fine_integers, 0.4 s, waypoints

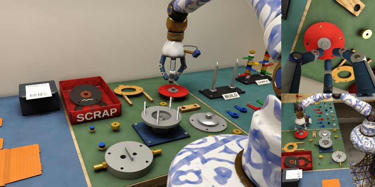R 615 -232 81, 2 1 -100, 18 98 1, 22, tips 0 -20 146, 17 9 147, -16 9 147. Base. Camera -65 379 429, 75 -52 -42, -56 -83 3
61483,-23220,8094,2810,31133,105,2245,0,-1954,14625,1679,944,14653,-1639,937,14674,0,0,0

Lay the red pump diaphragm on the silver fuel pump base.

60958,-24479,7044,2823,31288,-24,2255,0,-1877,14636,1653,934,14689,-1663,959,14686,-12,-14,1
